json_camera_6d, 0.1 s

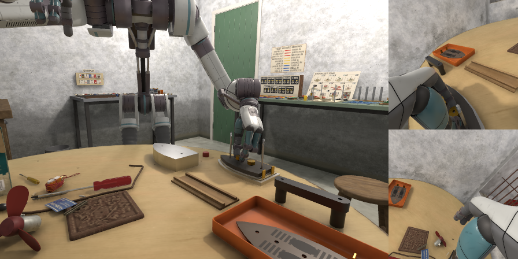R -311 -246 523, 0 98 21, 25 20 -95, 119, tips 21 -14 152, 30 130 154, 6 130 155. L 153 82 755, -25 96 13, -27 -20 94, 9, tips 21 -37 153, 24 -79 155, 9 -54 93. Base. Camera 291, 0 -98 -21
{"right": {"position": [-0.311, -0.246, 0.523], "rotation": [0.967, -0.052, 0.249, 0.254, 0.202, -0.946], "gripper": 0.119, "thumb": [0.021, -0.014, 0.152], "index": [0.030, 0.130, 0.154], "middle": [0.006, 0.130, 0.155]}, "left": {"position": [0.153, 0.082, 0.755], "rotation": [-0.928, -0.203, -0.313, -0.273, -0.204, 0.940], "gripper": 0.009, "thumb": [0.021, -0.037, 0.153], "index": [0.024, -0.079, 0.155], "middle": [0.009, -0.054, 0.093]}, "base": [0.000, 0.000, 0.000]}

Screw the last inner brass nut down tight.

{"right": {"position": [-0.310, -0.246, 0.523], "rotation": [0.967, -0.050, 0.249, 0.254, 0.202, -0.946], "gripper": 0.119, "thumb": [0.021, -0.014, 0.152], "index": [0.030, 0.130, 0.154], "middle": [0.006, 0.130, 0.155]}, "left": {"position": [0.154, 0.083, 0.755], "rotation": [-0.930, -0.198, -0.310, -0.271, -0.202, 0.941], "gripper": 0.000, "thumb": [0.023, -0.042, 0.152], "index": [0.024, -0.074, 0.153], "middle": [0.009, -0.054, 0.089]}, "base": [0.000, 0.000, 0.000]}
